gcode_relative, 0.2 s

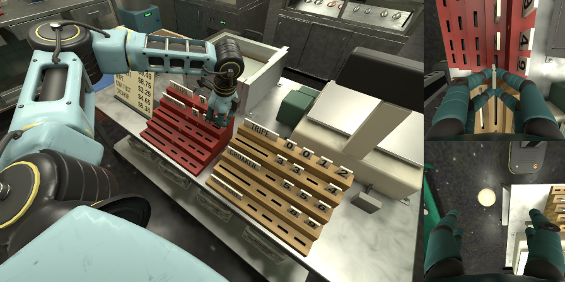R 375 -425 340, 0 0 -100, 0 100 0, 112, tips 19 -66 131, 19 66 131, -19 66 131, -19 -66 131. L 478 307 169, 11 13 -99, 99 -1 11, 0, tips 19 8 131, 19 -9 131, -19 -4 130, -19 6 130. Base. Head 39 50. Camera 113 49 598, 50 40 -77, 63 -78 0

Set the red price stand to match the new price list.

T2 G91 G1 X3.3 Y5.2 Z-6.8 A0.4 B0.3 C-0.2 S0.0
